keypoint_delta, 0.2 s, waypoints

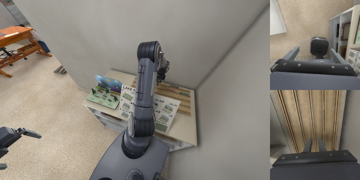R 215 634 576, 1 100 4, 34 -4 94, 22. L -460 436 35, 0 100 0, 53 0 85, 110. Base. Head -58 52. Camera 1589, 0 79 62, 100 0 0

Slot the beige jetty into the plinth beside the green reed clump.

R550516506501499502501499502 L500500500500500501500500501
